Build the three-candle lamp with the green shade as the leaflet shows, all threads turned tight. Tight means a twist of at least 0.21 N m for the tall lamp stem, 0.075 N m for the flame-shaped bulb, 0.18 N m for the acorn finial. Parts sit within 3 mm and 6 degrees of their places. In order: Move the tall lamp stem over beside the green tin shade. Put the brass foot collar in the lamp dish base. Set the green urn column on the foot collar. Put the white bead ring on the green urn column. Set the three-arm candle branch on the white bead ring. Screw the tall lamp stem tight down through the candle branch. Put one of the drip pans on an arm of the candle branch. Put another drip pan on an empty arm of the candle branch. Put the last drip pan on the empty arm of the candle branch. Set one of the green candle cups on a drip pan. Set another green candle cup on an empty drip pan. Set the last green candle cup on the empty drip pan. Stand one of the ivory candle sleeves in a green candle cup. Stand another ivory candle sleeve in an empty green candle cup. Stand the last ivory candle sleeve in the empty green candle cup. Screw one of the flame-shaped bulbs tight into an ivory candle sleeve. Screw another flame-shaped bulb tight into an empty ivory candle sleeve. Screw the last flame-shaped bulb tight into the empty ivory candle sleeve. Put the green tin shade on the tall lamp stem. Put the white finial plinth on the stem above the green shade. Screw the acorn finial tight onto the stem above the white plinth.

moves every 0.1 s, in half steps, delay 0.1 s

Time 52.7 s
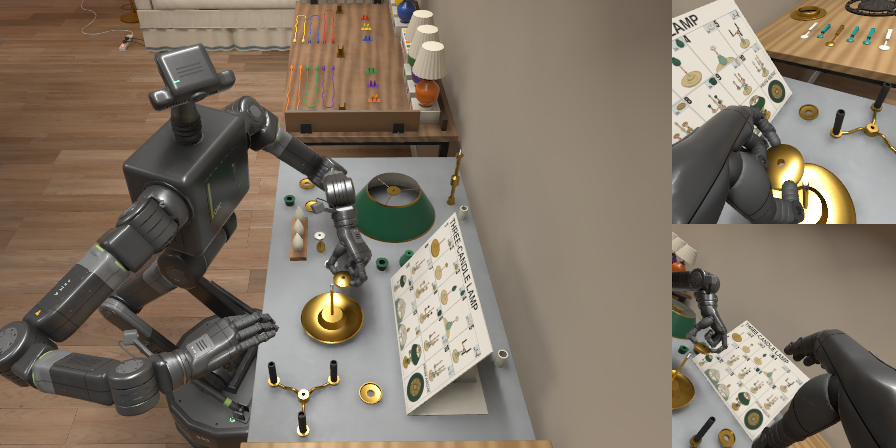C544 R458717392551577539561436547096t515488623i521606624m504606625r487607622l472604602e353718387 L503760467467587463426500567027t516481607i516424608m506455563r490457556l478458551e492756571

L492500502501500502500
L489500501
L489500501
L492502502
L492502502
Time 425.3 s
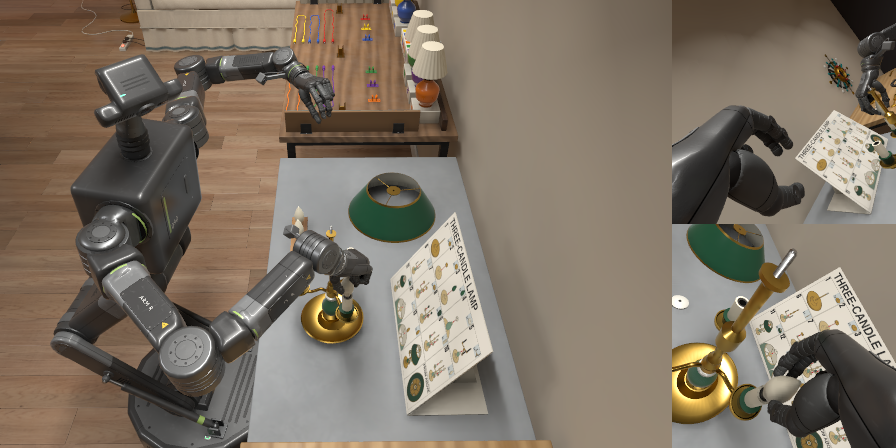C544 R506742448500600499577501563024t514528624i523567625m506566624r490541560l479540554e438704373 L489703568540570441461571559040t515481625i523426626m506426625r490460566l479461560e389702625

R498500501500602500500t503515496r500501497l500500498
R498500501499604498500
R498500501499606498500t503512497i499492498m500494498l500501499
R500500500498608501500t503511497r499501499l500501499e561494574
R500500500498608501500i499493498m500495498r499501499e563476582
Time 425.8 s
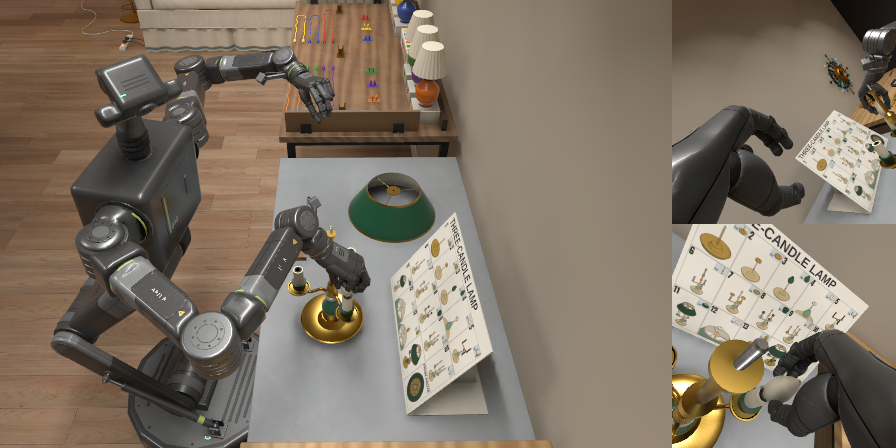C544 R506742449500600500597500476024t514528624i524567625m506566624r491541557l479540552e446703381 L489703568540570441461571559040t515481625i523426626m506426625r490460566l479461560e389702625

R500498500498588501500t503510498m500495499l500501499e547460570
R498498501498548501500r500501499
Rt504511498
hold
Rt503509498i499494499
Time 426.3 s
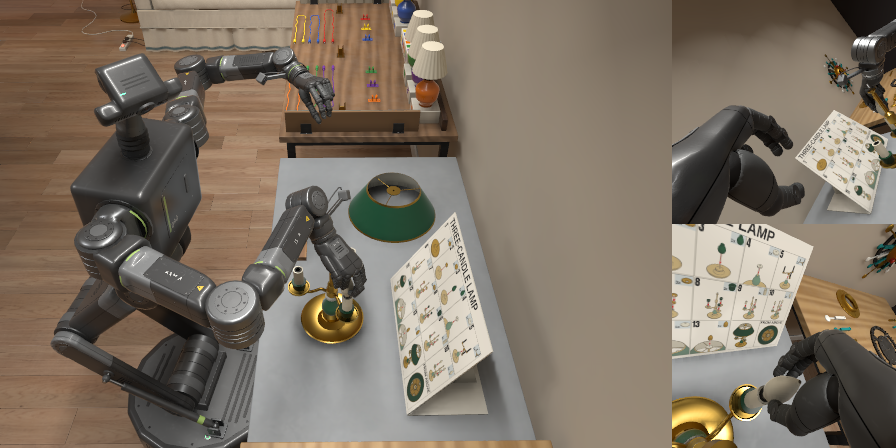C544 R506742449500600500574500432024t514528624i524567625m506567625r490543556l478542551e455698393 L489703568540570441461571559040t515481625i523426626m506426625r490460566l479461560e389702625

Rt502507498i499495499m500496498
Rt500503499i500498499m500498499e502490504
R499500498500496500500t500499500i500500499m500501500
R499500498500486500500t500499500i500501500m500501500e494478488
R498500496501474502500t500498500i500502500m500502500
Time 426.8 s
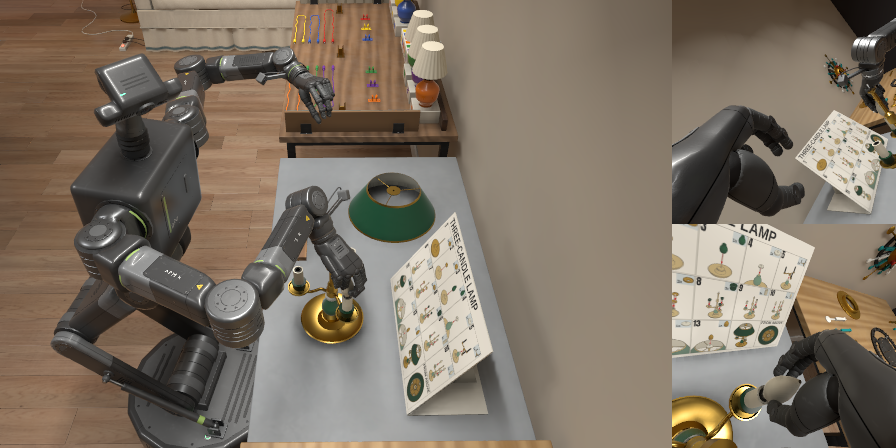C544 R506742449500600500575500434026t514527624i524568625m505568625r490543556l478542551e455697393 L489703568540570441461571558040t515481625i523426626m506426625r490460566l479461560e389702625

R500500496501444502500t500498500i500502500m500502500
R500500496501414502500t500498500i500502500m500502500
R500500496500398500500i500501500
R500498496500394500500t500498500r500500501l500500501
R500498496503396501500r500499502l500499501
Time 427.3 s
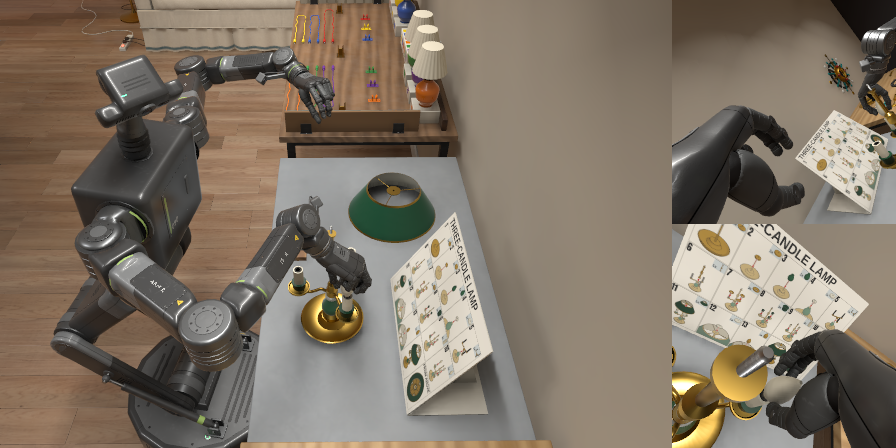C544 R506742449499600499600501494031t515525624i524570625m505571625r490543556l478542551e446696381 L489703568540570441461571559040t515481625i523426626m506426625r490460566l479461560e389702625

R501498497503400501500m501500500r500498506l501498505
R501498497502406499500r500499504l500499504
R501498497502410499500l500499503
R503498496503410501500r500498503l501498503
R504500498503410501500r500498504l501499503e519516519
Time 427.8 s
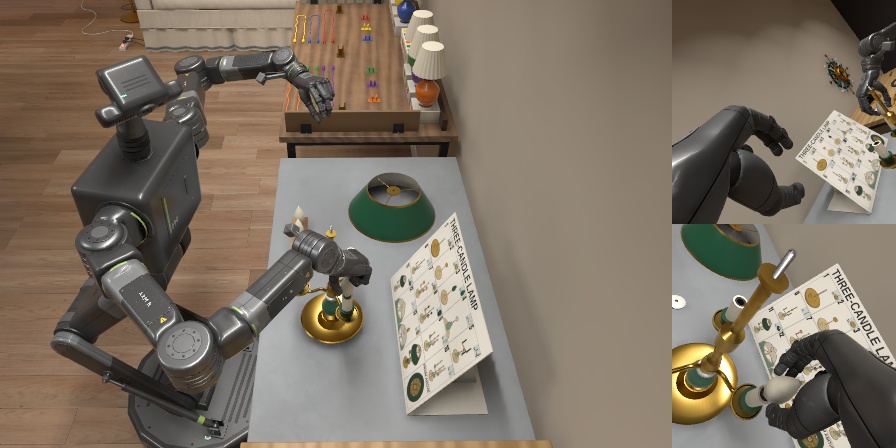C544 R506742448499600499569501573032t514523624i524570625m506571625r490541561l478540556e438700373 L489703568540570441461571558040t515481625i523426626m506426625r490460566l479461560e389702625

R501500497502406499500
R499500498502400499500r500500502
R498500501500404500500r500501501l500500501
R498498501500436500500r500501501l500500501
R499496498500474500500
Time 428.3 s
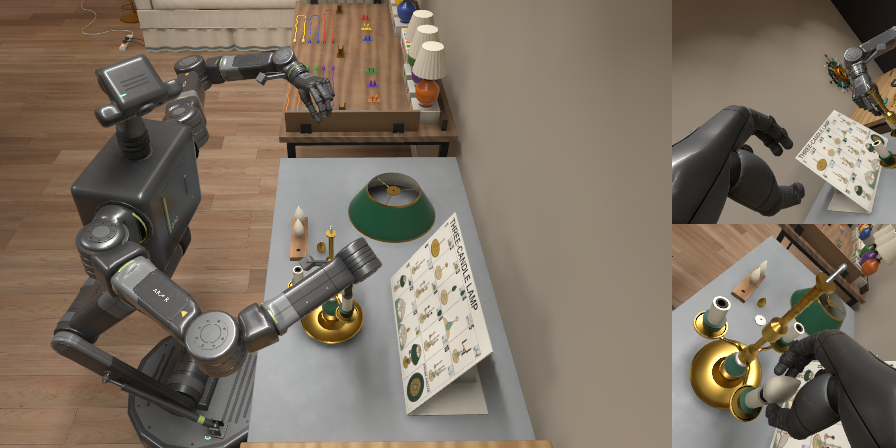C544 R506742449499600499492500600032t514523624i524570625m506571625r490540565l479539559e447705383 L489703568540570441461571558040t515481625i523426626m506426625r490460566l479461560e389702625

hold
R498498496
hold
Rt501504500i500496500m500496500
R500498500501504497500
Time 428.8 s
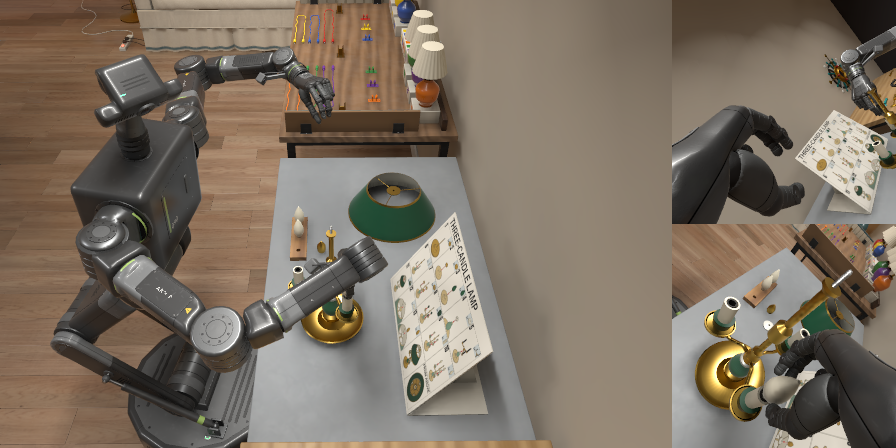C544 R506742448499600499487500599032t514523624i524570625m506570625r490540566l479539559e449705385 L489703568540570441461571559040t515481625i523426626m506426625r490460566l479461560e389702625

R499498498501510497500i500496500m500496500
R498498496502520499500t500501500i500501500m499500500
R498500496500542500500t501509498i499497499m500497499r500500498l500501499e475492470
R496500497500574500500t502517495i499493498m500493497r500500497l501500497
R497498499502582499500t502519495i499492498m500492497l501501497
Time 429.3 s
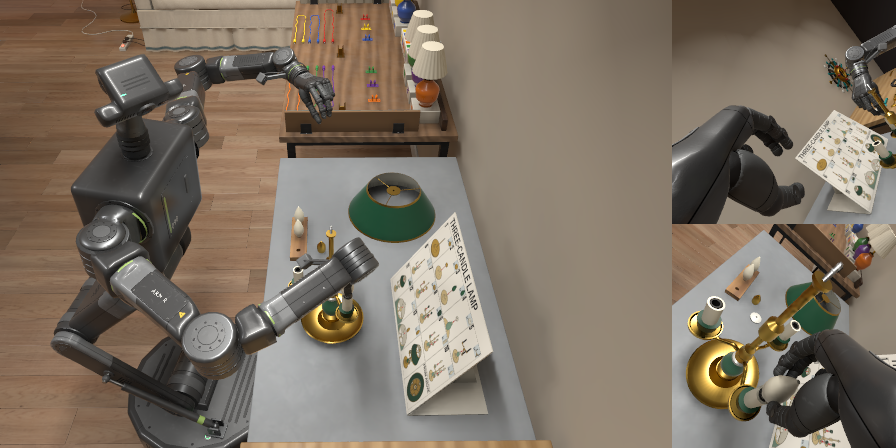C544 R506742448500600500504500600026t515526624i524568625m506567625r490540565l479539559e446704381 L489703568540570441461571558040t515481625i523426626m506426625r490460566l479461560e389702625

R497498499502560499500i499490498m500492497r500500497
R498498501502538499500t502516496r500500497l500500498
R498498501500530500500t503515496i499491498l500500498e490486489
R498498501500528500500t503514496i499493498m499494498r500500497l500500498
R497500499500528500500t503512497i499494498m499495498l500501498
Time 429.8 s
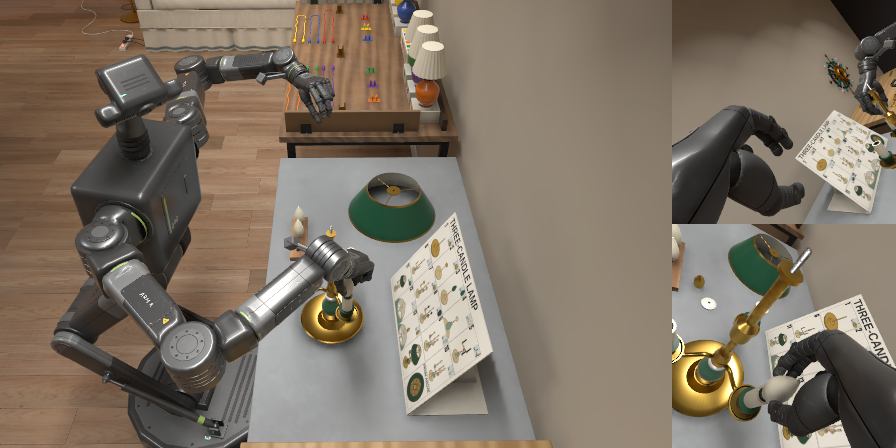C544 R506742448500600500554500584023t514528624i524566625m507566624r490540560l479540555e439701374 L489703568540570441461571558040t515481625i523426626m506426625r490460566l479461560e389702625

R497500499502530499500t503511498i499495499m500496499r500501497l500501498
R497500499500540500500t503510498i499496499l500501498
R497500499500560500500l500501498
R498500501501578502500t503509498m500496499r499501499
R498500501501592502500t503508498
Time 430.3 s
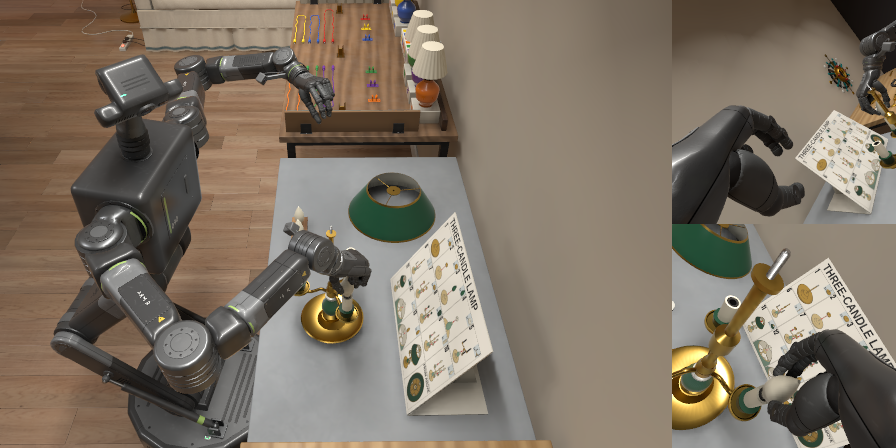C544 R506742448500600500583500556024t514528624i524567625m506566625r490541557l478541552e437699372 L489703568540570441461571559040t515481625i523426626m506426625r490460566l479461560e389702625

R498500501500600500500r500501499
R498500501500604500500t504507499i499496499m500496499r500501499
R499500503498606501500
R499500503498606501500
R501500502498606501500e558490582
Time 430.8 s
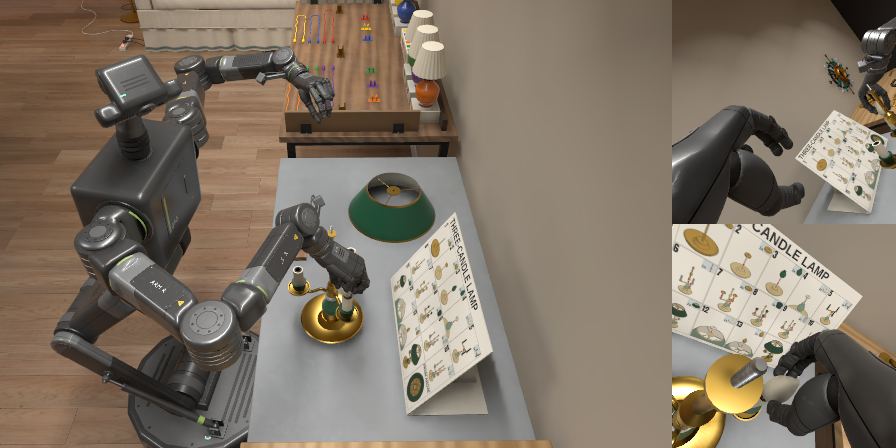C544 R506742448500600501595500468024t515527624i523567625m506566625r490542556l478542551e447697382 L489703568540570441461571559040t515481625i523426626m506426625r490460566l479461560e389702625

R500500500497574499500m500497499r500501500
R500500500497532499500
Rt503506498
hold
R500500500t503506499
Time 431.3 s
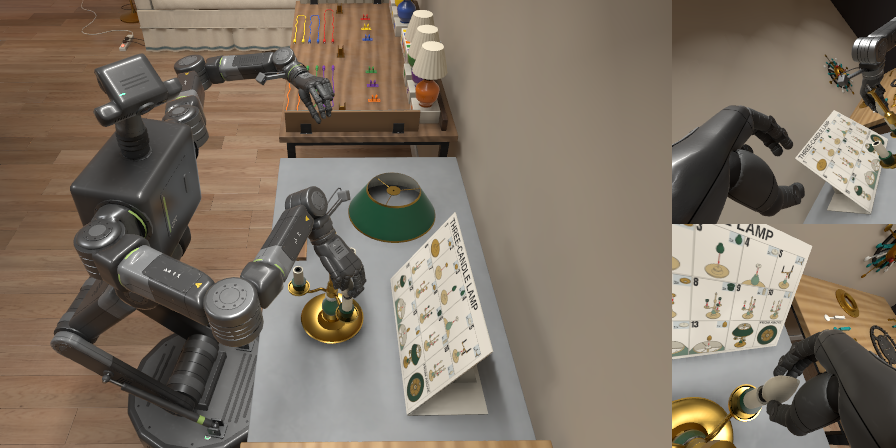C544 R506742448501600500573499432024t515527624i523567625m506566625r490543556l478542551e454695393 L489703568540570441461571559040t515481625i523426626m506426625r490460566l479461560e389702625

Rt501504500i500498500m500499500e503492505
R500500500501498502500t500501500i500499500m500499500
R500500500501492502500t500499500i500501500m500501500e496482493
R500500500501482502500t500498500i500502500m500502500e492474488
R500502500499462503500t501498500i500502500m500502500
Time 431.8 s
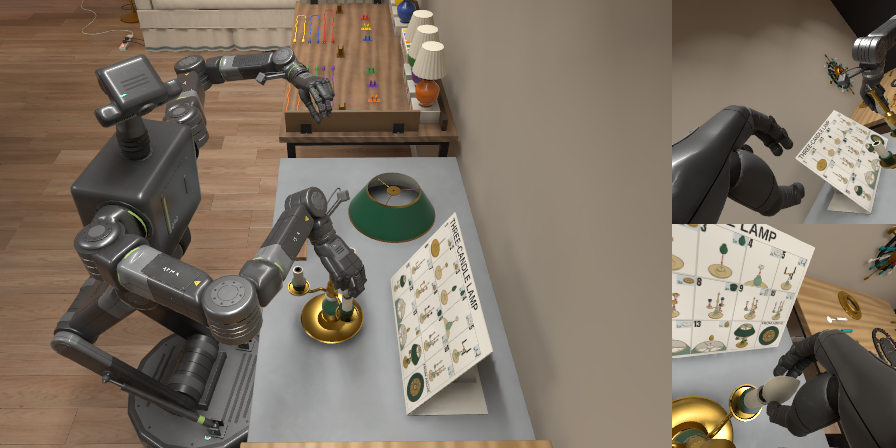C544 R506742449501600500576500435027t514526624i523568625m506567625r490543556l478542551e454693393 L489703568540570441461571558040t515481625i523426626m506426625r490460566l479461560e389702625

R499500498501432502500t500498500i500502500m500502500
R500502496501406502500t500498500i500501500m500502500
R499498494501394502500
R498498496502394499500r500499502l500499501
R501498497502402499500r500497503l500499503
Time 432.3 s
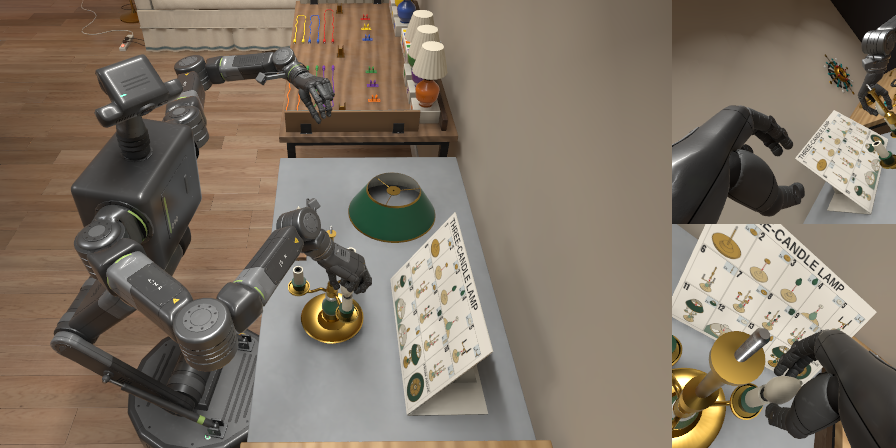C544 R506742449499600499600501502032t514523624i524570625m506570626r490543556l478541551e445693380 L489703568540570441461571559040t515481625i523426626m506426625r490460566l479461560e389702625

R501500497502406499500i500501500r500498506l500499503
R502498499503410501500r500499505l501499506
R501498497503414501500r500499504
R503498496502412499500r500499503l501499504
R501500497502410499500r500500502l500500502
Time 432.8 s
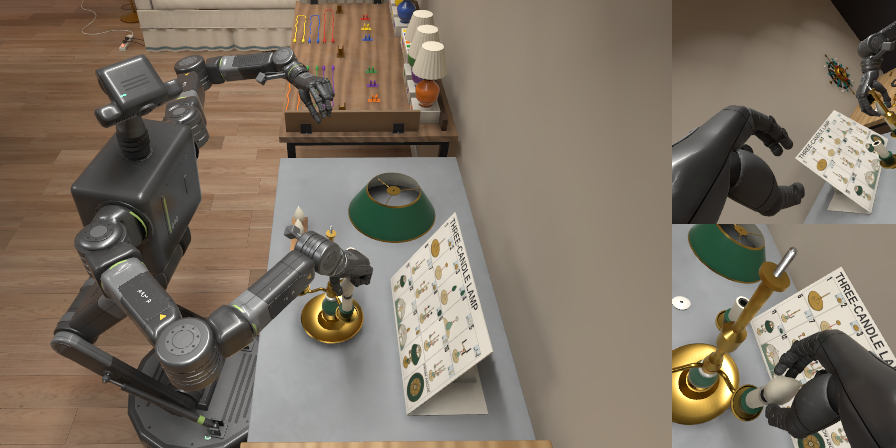C544 R506742449499600500566501575033t514523624i524571625m506571626r490540563l479540558e438698373 L489703568540570441461571558040t515481625i523426626m506426625r490460566l479461560e389702625

R501500497502406499500r500500502l500500501
R500500500502398499500l500500501
R500498500502406499500r500500501
R498498501502442499500
hold
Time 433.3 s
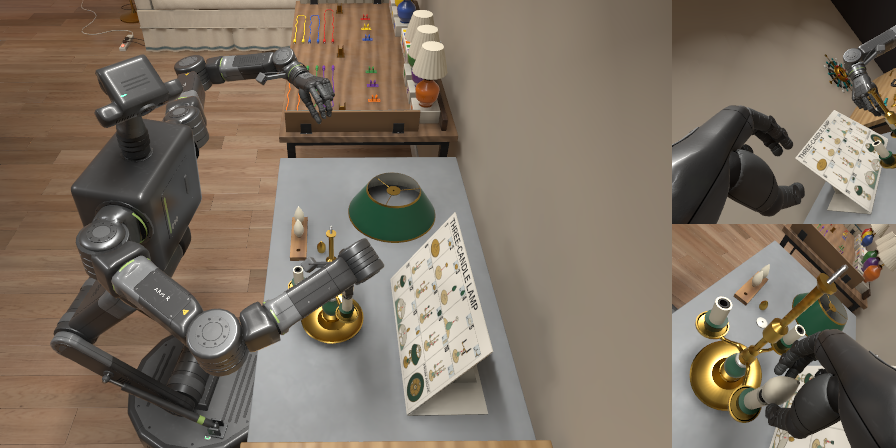C544 R506742449499600501490499600033t514523624i524571625m506571626r490540566l479539560e447704383 L489703568540570441461571558040t515481625i523426626m506426625r490460566l479461560e389702625

Rt501500500
hold
Rt501501500i500499500m500498500
R501498497498502501500t500505500i500495500m500495500
R500496496497504499500
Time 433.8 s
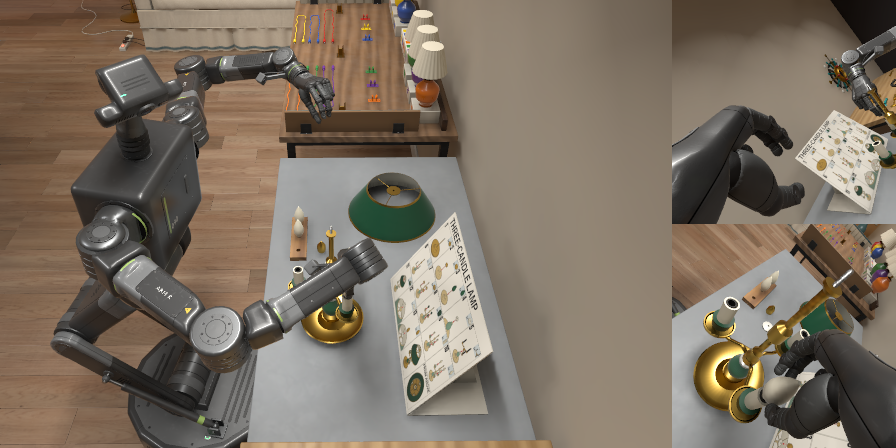C544 R506742449499600501487499599032t515523624i524571625m506570626r490540566l479539560e449704385 L489703568540570441461571559040t515481625i523426626m506426625r490460566l479461560e389702625

R498496496499512498500t500504499i500498499m500498499
R498498496499522498500t500510498i499497499m500496498r500501498l500500498
R498500496500548500500t501514496i499494498m500494497r500500497l501500497
R498500496500580500500t502514496i499493498m500493497r500500497e456484450
R496498497499596498500r500500497l501501497
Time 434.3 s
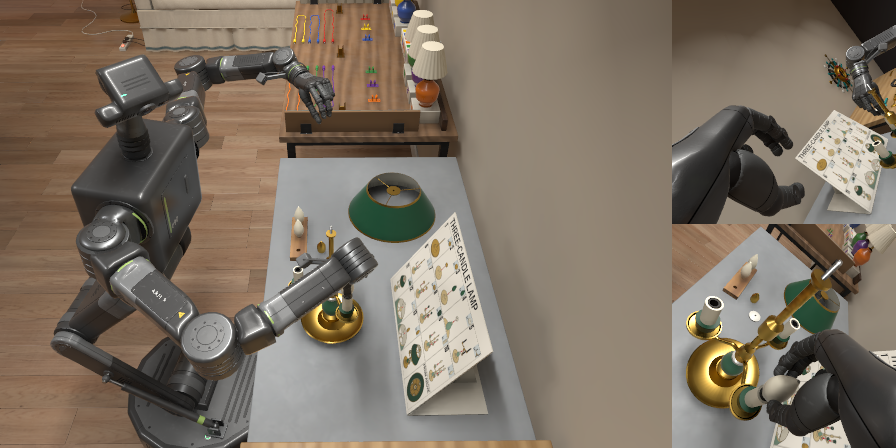C544 R506742448500600499506501600025t515527624i523568625m506567625r490540564l479539558e446704381 L489703568540570441461571558040t515481625i523426626m506426625r490460566l479461560e389702625

R496498497499594498500r500500497
R497498499502590499500r500500497l500500498
R497498499502588499500r500500497l500500498
R497498499500590500500l500500498
R498500501500594500500r500501497l500501498
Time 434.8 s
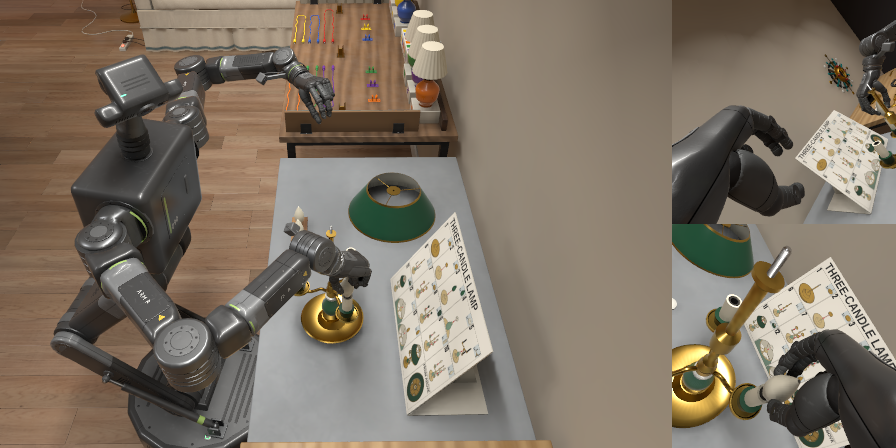C544 R506742448500600499578501562024t515528624i523568625m506567625r490540560l479540554e438698372 L489703568540570441461571558040t515481625i523426626m506426625r490460566l479461560e389702625

R498498501499600498500t502513497l500501498
R500498500499604498500
R500500500497606499500i499493499r499501499l500501499
R500498500498606501500t503514496i499491498m500492498l500501499
R500498500498606501500e558492582
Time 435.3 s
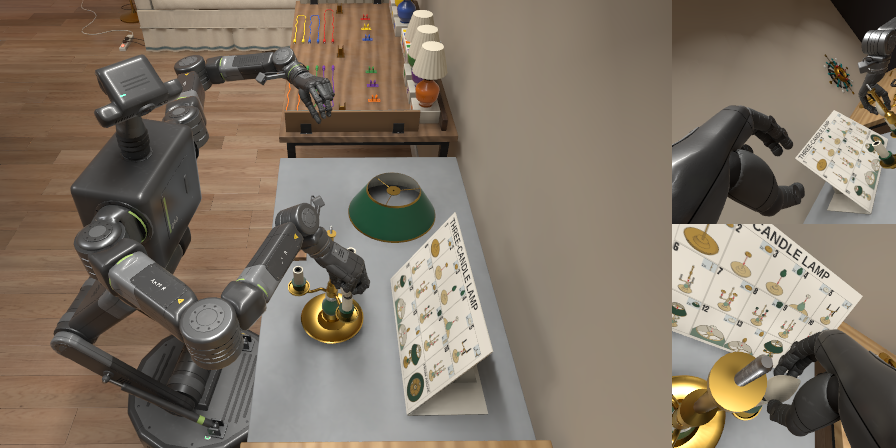C544 R506742448500600500595500469024t515528624i523567625m506567625r490541557l478541552e447695382 L489703568540570441461571559040t515481625i523426626m506426625r490460566l479461560e389702625

R500498500497574499500t503513497i499493498m500493498r500502499
Rt503512497
R499498498498508501500t503511497i499494499m500494498e506490512
Rt503510498i499495499e503492505
Rm500495498
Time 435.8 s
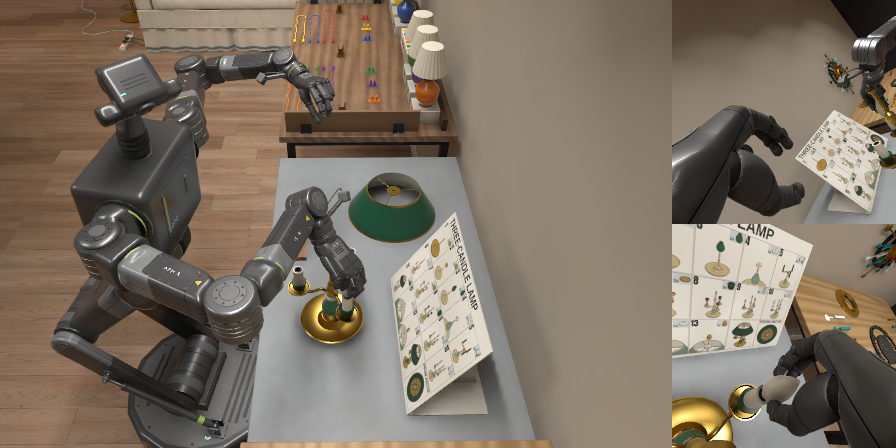C544 R506742448500600499573499432024t515528624i523567625m506566625r490543556l478542551e454694393 L489703568540570441461571559040t515481625i523426626m506426625r490460566l479461560e389702625

R502500499500498500500t501506499i500497499m500497499
R499500498500496500500t500501500i500499500m500499500
R499500498500492500500t500499500i500501500m500501500
R499500498501484502500t500499500i500502500m500502500
R501500497501464502500t500498500i500502500m500502500
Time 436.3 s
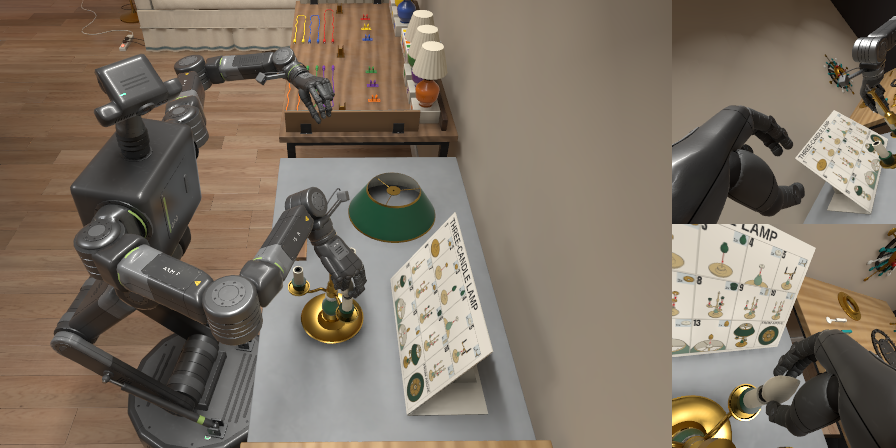C544 R506742448500600499576499435027t515526624i523568625m506567625r490543556l478542551e454694393 L489703568540570441461571559040t515481625i523426626m506426625r490460566l479461560e389702625

R501500497501430502500i500502500m500502500
R500500496503406501500t500498500i500501500m500502500e447500428
R498498496502396499500
R498496496502396499500
R499498498502400499500r500499502l500499501
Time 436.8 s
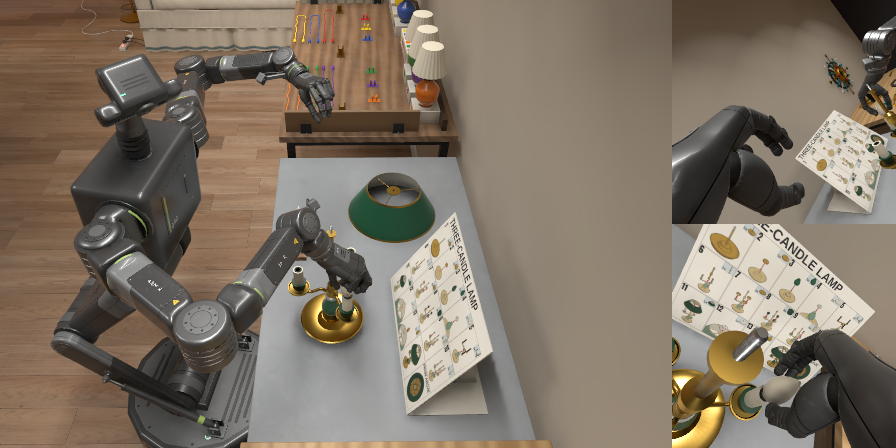C544 R506742448499600499600501502032t515524624i524570625m506570625r490543556l478542551e445694380 L489703568540570441461571559040t515481625i523426626m506426625r490460566l479461560e389702625

R502498499502406499500m500501500r500498506l501498505e469498471
R502498499502410499500t500499500i500501500r500499504l500499504
R503498496503412501500r500497504l501498504
R501498497503414501500r500498504l501498503
R501498497502412499500l501499503
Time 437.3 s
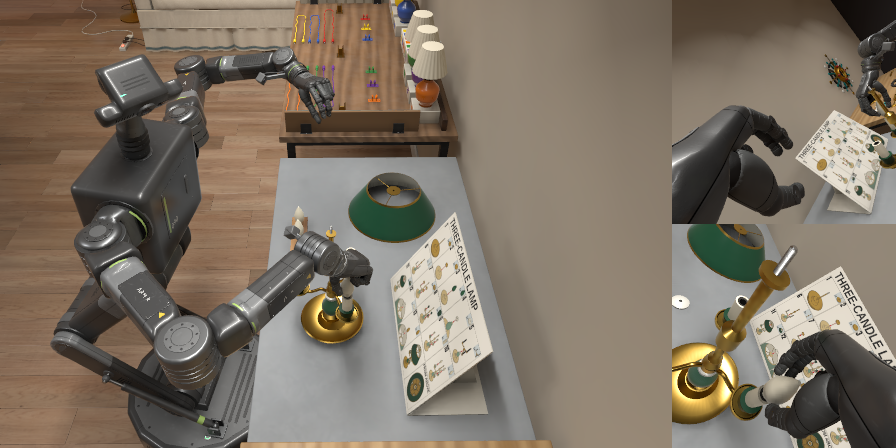C544 R506742448499600500566501575033t515523624i524571625m506571625r490540561l479539556e438696373 L489703568540570441461571558040t515481625i523426626m506426625r490460566l479461560e389702625

R501500497502408499500
R500500500500402500500r500500502l500500501
R500500500500406500500l500500501
R500498500502440499500r500501501l500500501
Rr500501501
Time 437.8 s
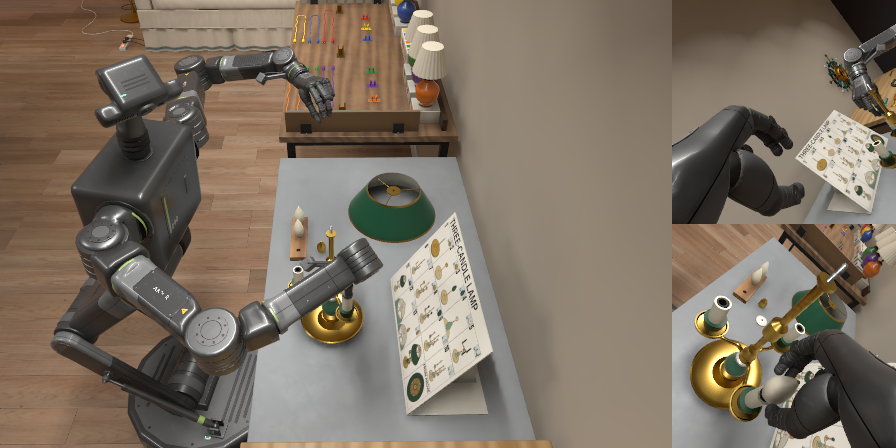C544 R506742449499600500491500600033t515523624i524571625m506571625r490539565l479539559e447703383 L489703568540570441461571559040t515481625i523426626m506426625r490460566l479461560e389702625

hold
hold
Rm500499500
R496498497500502500500t500505500i500495500m500495500
R496498497499506498500
